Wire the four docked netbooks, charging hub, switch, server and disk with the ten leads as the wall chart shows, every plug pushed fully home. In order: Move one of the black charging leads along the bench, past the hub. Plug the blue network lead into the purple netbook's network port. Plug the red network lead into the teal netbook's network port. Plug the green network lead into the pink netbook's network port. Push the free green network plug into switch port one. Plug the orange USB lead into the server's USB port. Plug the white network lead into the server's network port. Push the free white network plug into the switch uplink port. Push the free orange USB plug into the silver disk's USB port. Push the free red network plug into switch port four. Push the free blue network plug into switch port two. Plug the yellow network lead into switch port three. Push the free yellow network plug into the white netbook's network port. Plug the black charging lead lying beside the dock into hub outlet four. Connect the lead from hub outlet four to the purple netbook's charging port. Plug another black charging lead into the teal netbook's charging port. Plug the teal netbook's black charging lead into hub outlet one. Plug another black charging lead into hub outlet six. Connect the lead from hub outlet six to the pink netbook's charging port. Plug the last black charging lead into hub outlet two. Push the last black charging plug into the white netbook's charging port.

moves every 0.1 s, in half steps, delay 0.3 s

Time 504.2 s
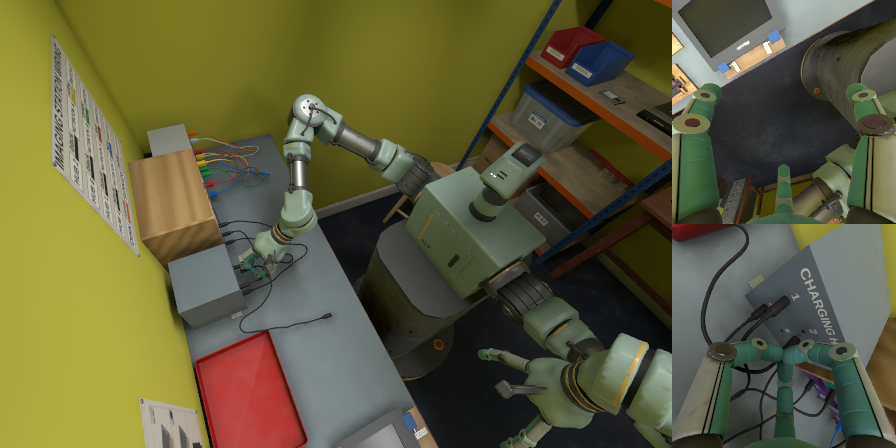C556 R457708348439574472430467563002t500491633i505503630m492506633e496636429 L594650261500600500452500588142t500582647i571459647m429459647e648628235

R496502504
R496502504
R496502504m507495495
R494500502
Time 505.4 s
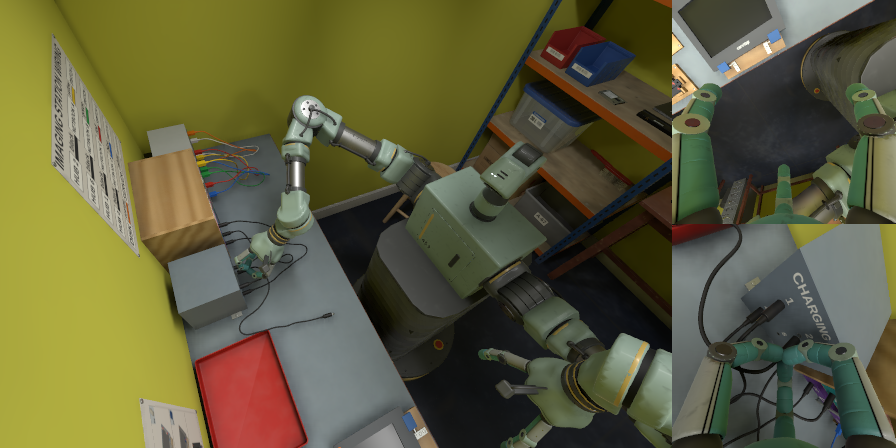C556 R455708347440575472430468563001t500491633i505503630m492506633e495636429 L595650261500600500452500588142t500582647i571459647m429459647e648628235

R494496498
R490496497502498502500
R486496497
R484496495
R482496495
R480498493
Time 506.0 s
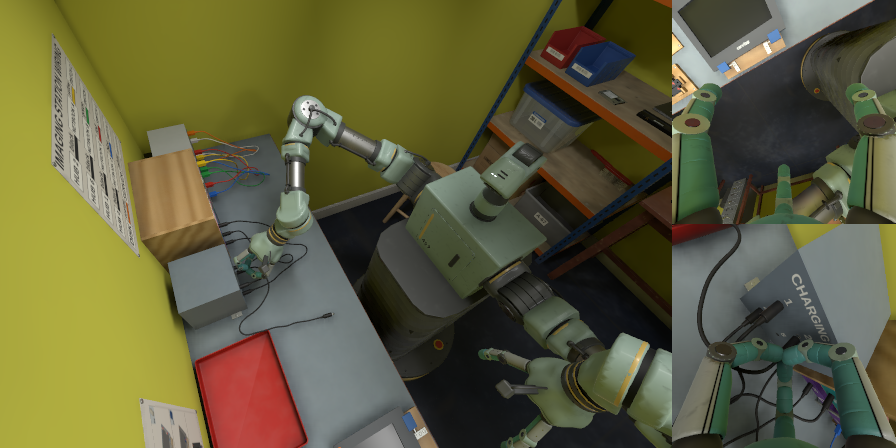C556 R455708347440575472430467563001t500490633i505503630m491506633e495636428 L595650261500600500452500588142t500582647i571459647m429459647e648628235

R480500493
R482498493
R480496493
hold
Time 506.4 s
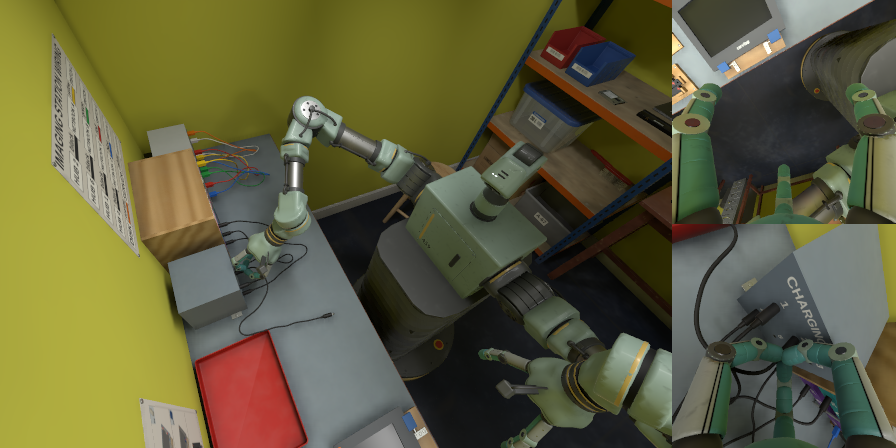C556 R453708346440575472429467562001t500490632i505503629m491506633e495637428 L595650261500600500452500588142t500582647i571459647m429459647e648628235

hold
hold
R490496497
R498496502t500505497i499500499m507497495
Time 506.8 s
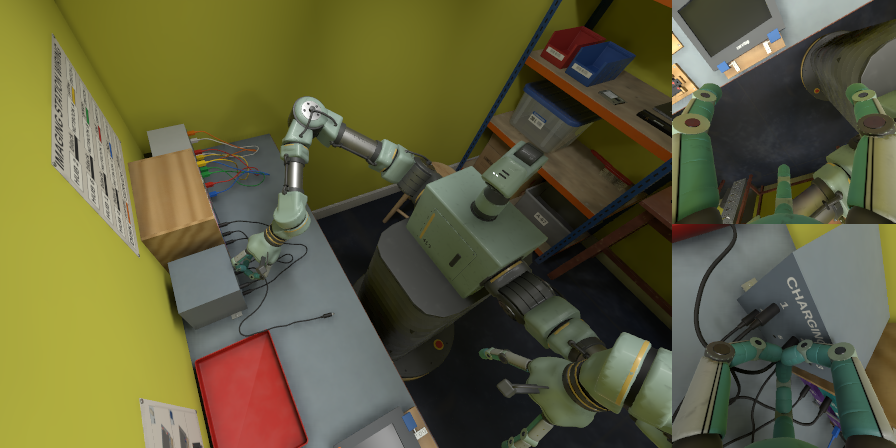C556 R453708346440575472429467562002t500489632i504502629m491505632e495637427 L595650261500600500452500588142t500582647i571459647m429459647e648628235

R500496502t500499499i505504502m500501498
R504494502t500494500i510506503m495503500
R518480507500502500500t500494501i510506504m494504501
R537466513500506500500t500495501i509505504
R547458511500518500500i508505504
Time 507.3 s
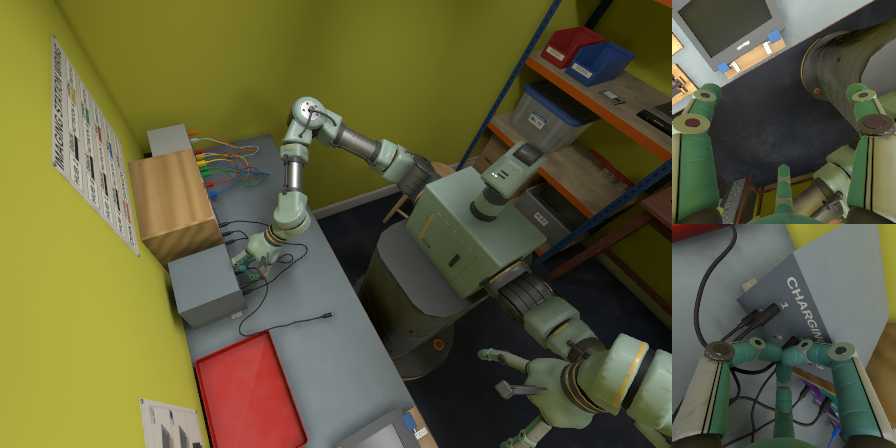C556 R453708346440575472429467562003t500489632i505503629m491505632e495637428 L594650261500600500452500588142t500582647i571459647m429459647e648628235

R550464506500532498500i503502501
R550472498500548498500i499500500
R553478490500558498500
R553480484500566498500t500501500m501500500e517452381
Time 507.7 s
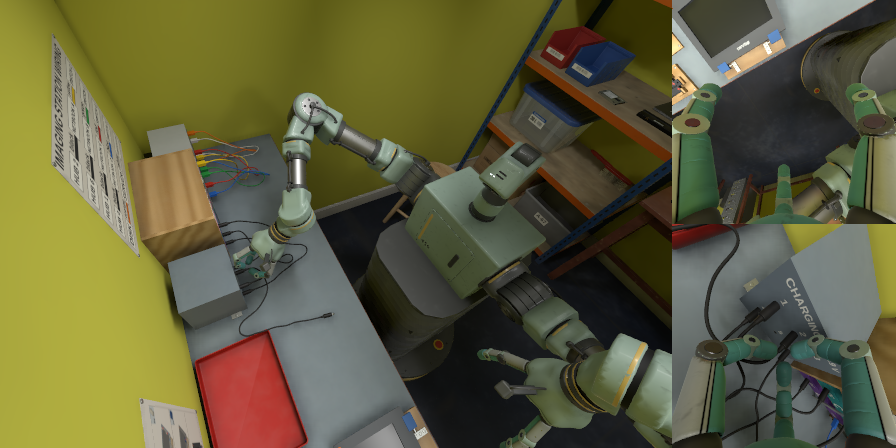C556 R457704348439575474432467565019t500483632i515509633m485509633e496633428 L594650261500600500452500588142t500582647i571459647m429459647e648628235

R556482480500572496500
R554486480500576496500
R552490478500576496500
R548492477500576496500
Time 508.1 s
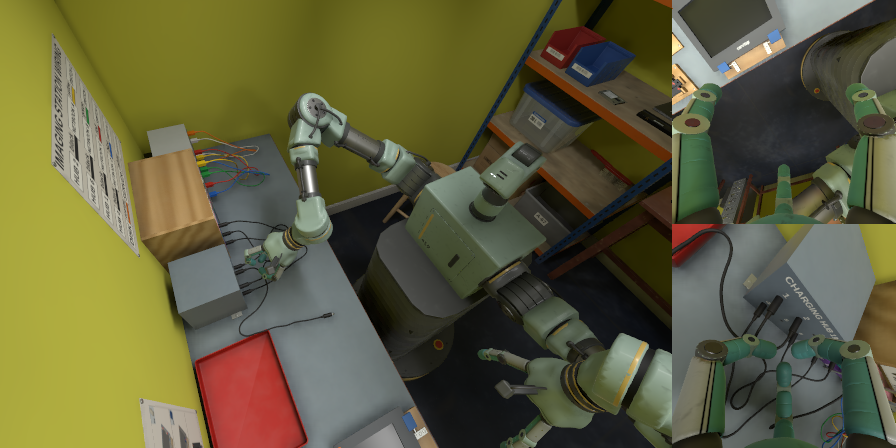C556 R465700347435575493453468582019t500482633i515509633m485509633e498626415 L594650261500600500452500588142t500582647i571459647m429459647e648628235

R544494475500576496500
R542494477500576498500
R542496475498576498500
R540498475498574498500
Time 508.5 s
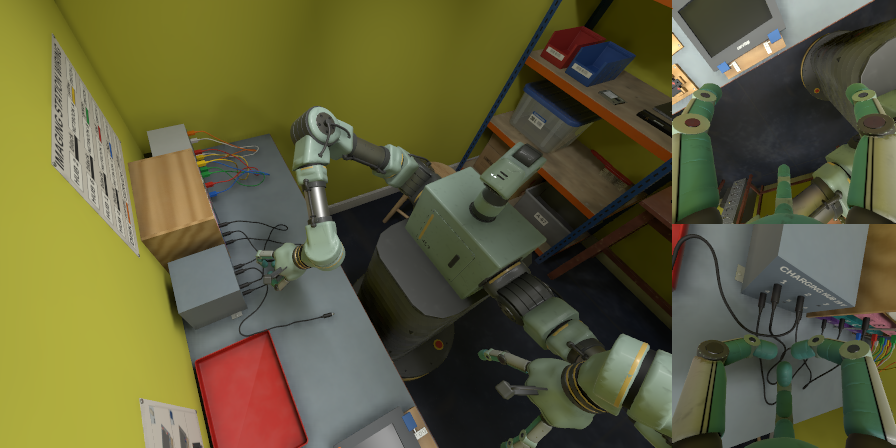C556 R472699344438577517486468594018t500483633i514509633m486509633e502622395 L595650261500600500452500588142t500582647i571459647m429459647e648628235

R540498477496574498500
R538498477498574498500
R536500477498576498500
R536500477498576500500
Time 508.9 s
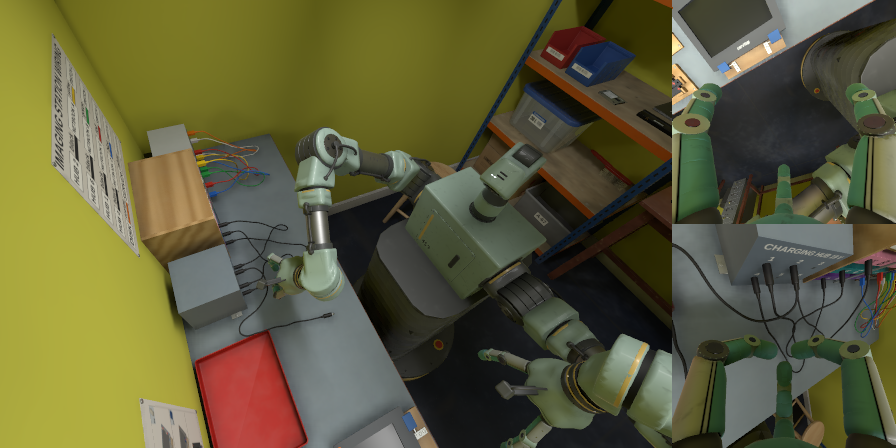C556 R480698340454578543531469590018t500483633i514509633m486509633e506623379 L595650261500600500452500588142t500582647i571459647m429459647e648628235

R534502476496576500500
R534502478496574500500
R534504478496574500500
R534506478496574500500
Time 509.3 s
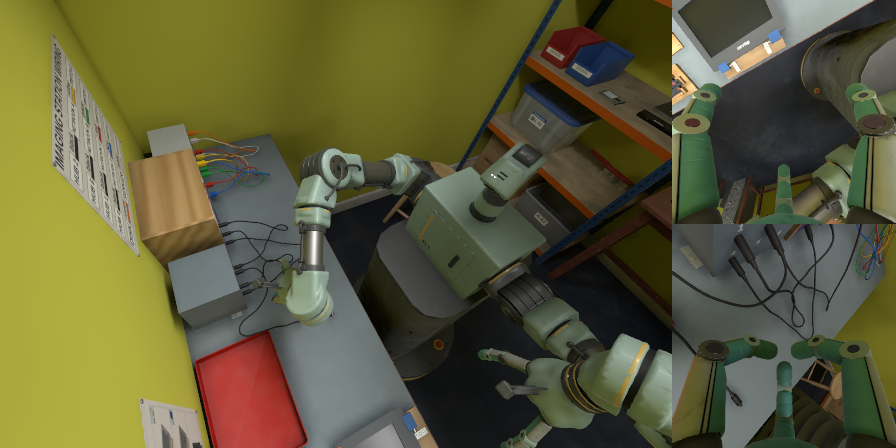C556 R487698336477579557565469569018t500483633i514509633m486509633e508628369 L595650261500600500452500588142t500582647i571459647m429459647e648627235

R534506476496576500500
R534508476496576500500
R534510476496576502500
R534512476498574502500
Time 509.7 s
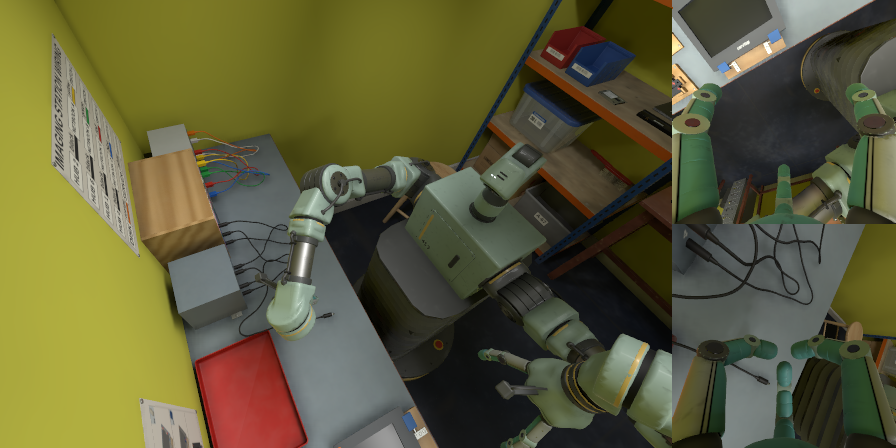C556 R493699332502580560588470537018t500483633i514509633m486509633e509633363 L595650261500600500452500588142t500582647i571459647m429459647e648627235

R534516474498574502500e471554518
R534520474498574502500
R532524476498574502500
R530528478498570502500
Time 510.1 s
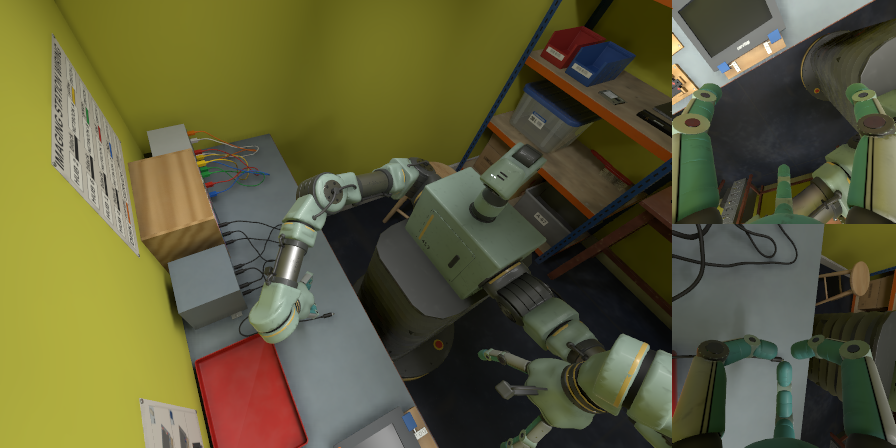C556 R499701327526582552596471497018t500483633i514509633m486509633e506639363 L595650261500600500452500588142t500582647i571459647m429459647e648627235

R525530482498564502500
R521532485498556502500
R517532491498548502500
R510530495498540500500
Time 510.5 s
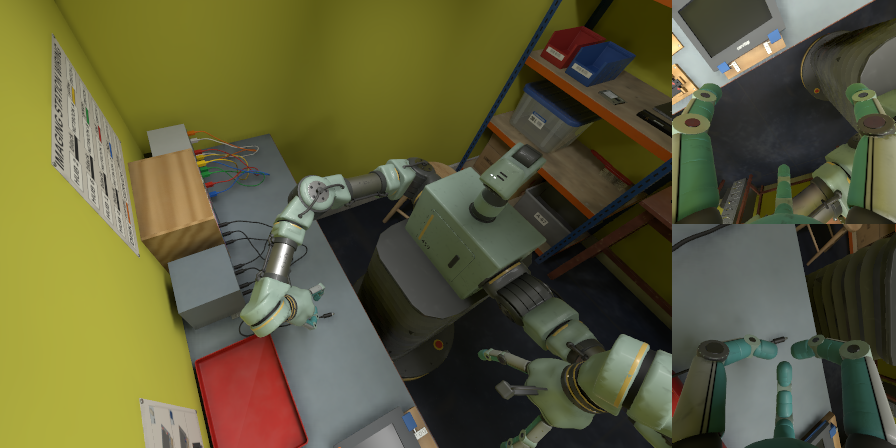C556 R505705322543582537587472460018t500483633i514509633m486509633e500648368 L595650261500600500452500588142t500582647i571459647m429459647e648628236

R506528500498530500500
R504528502500520500500
R502526502
R502520502
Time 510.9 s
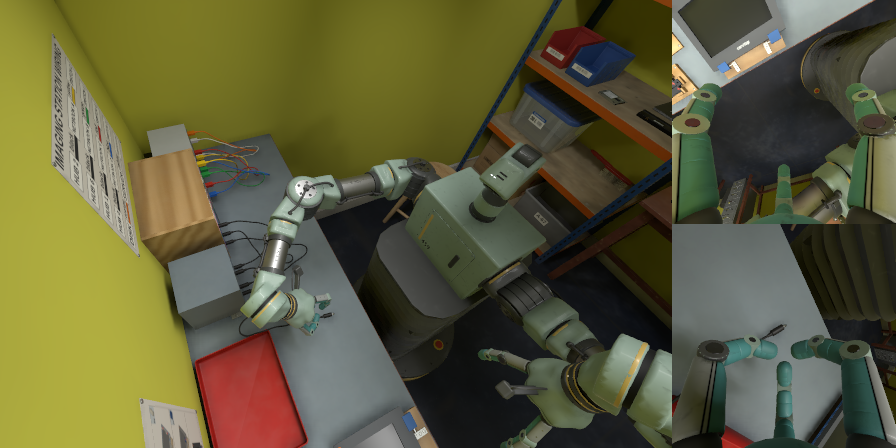C556 R508711319551583522572473437018t500483633i514509633m486509633e495657375 L595650261500600500452500588142t500582647i571459647m429459647e648628236

hold
hold
hold
hold
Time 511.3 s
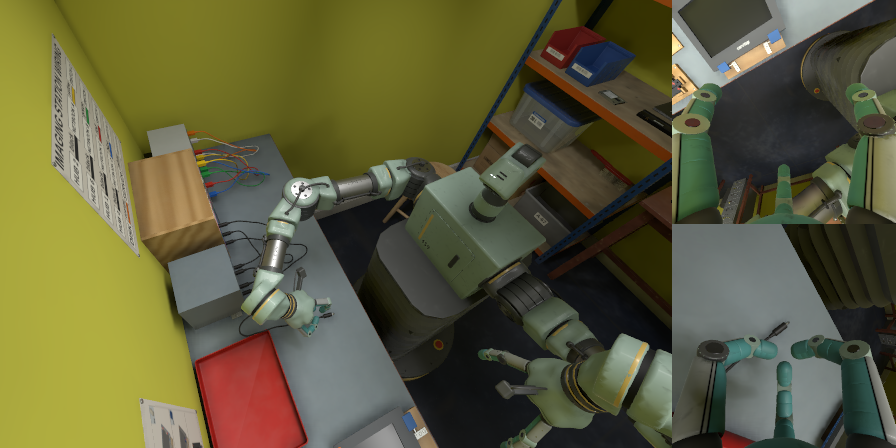C556 R508715319553583518567473431018t500483633i514509633m486509633e493662377 L595650261500600500452500588142t500582647i571459647m429459647e649628236

hold
hold
R502498504
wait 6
R511516509498502500500
R521534514498506502500
R527550516498508502500
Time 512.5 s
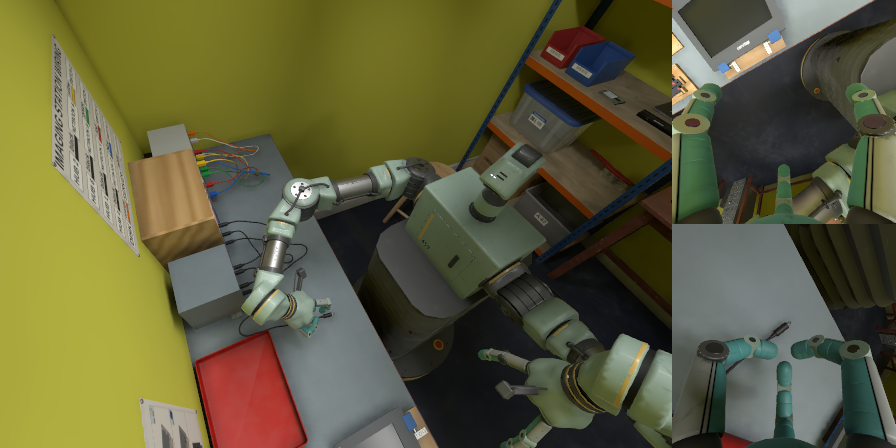C556 R508716319552583518567473431018t500483633i514509633m486509633e493662377 L595650261500600500452500588142t500582647i571459647m429459647e648628236

R525554516498508502500
R521552514
R515546509
R510536507500502500500
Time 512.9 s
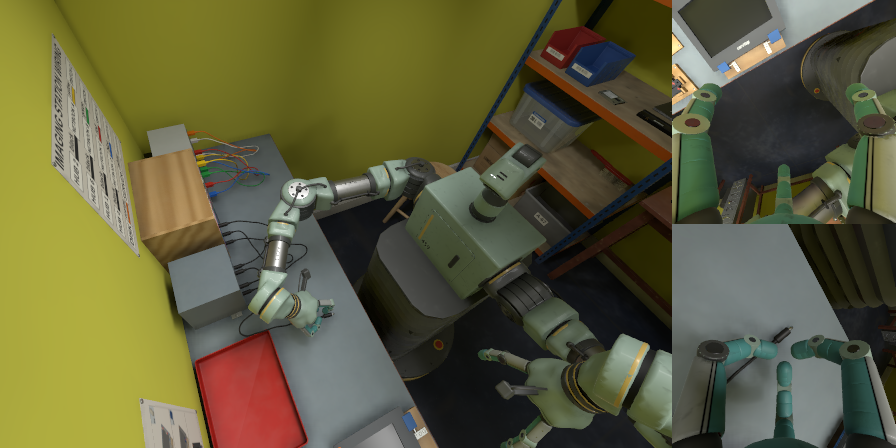C556 R511722321552584516565473429018t500483633i514509633m486509633e492666380 L595650261500600500452500588142t500582647i571459647m429459647e648628236

R504526504
R502516504
hold
Rt500503501i496497500m503497500
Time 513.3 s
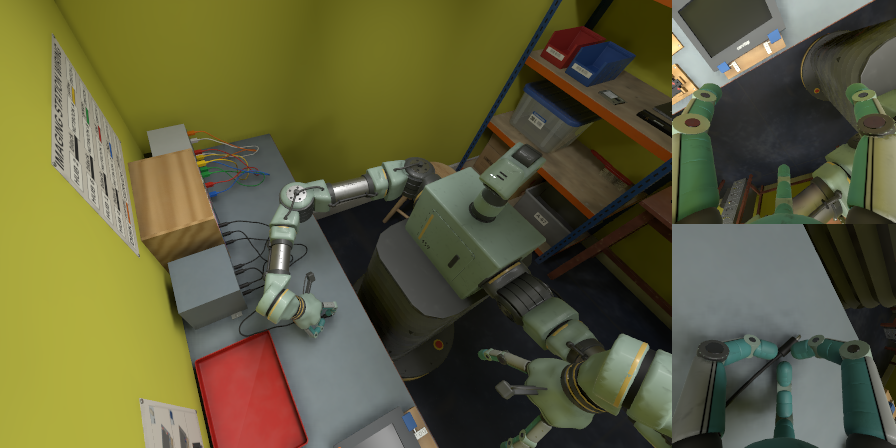C556 R513730322553584514564473428018t500483633i514509633m486509633e491672383 L595650261500600500452500588142t500582647i571459647m429459647e649628236

Rt500504501m504497500
Ri495497500m504496500
Rt500505500i500500499m504497500
Rt500505500m505497500
